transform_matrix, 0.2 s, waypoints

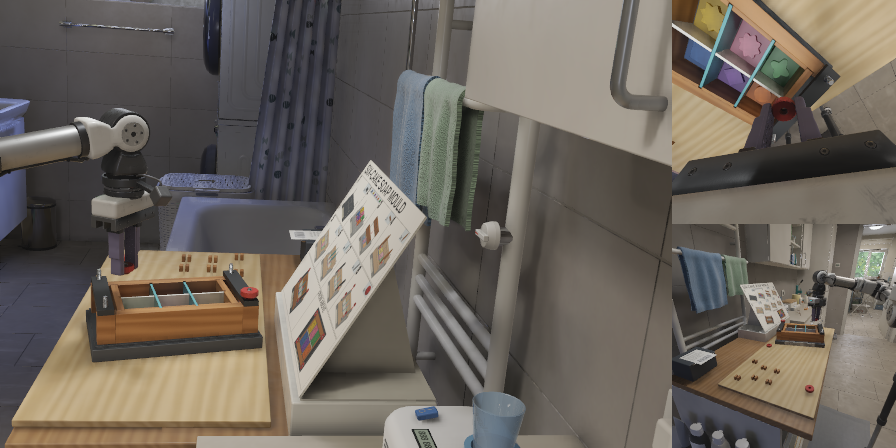R 591 -196 149, 1 1 -100, -45 -89 -1, 29. Camera 760 -1424 552, 14 96 -25, 99 -13 7
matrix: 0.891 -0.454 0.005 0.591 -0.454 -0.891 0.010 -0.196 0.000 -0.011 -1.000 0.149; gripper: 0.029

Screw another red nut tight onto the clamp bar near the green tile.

matrix: 0.978 -0.209 0.000 0.579 -0.209 -0.978 -0.001 -0.233 0.000 0.001 -1.000 0.151; gripper: 0.000
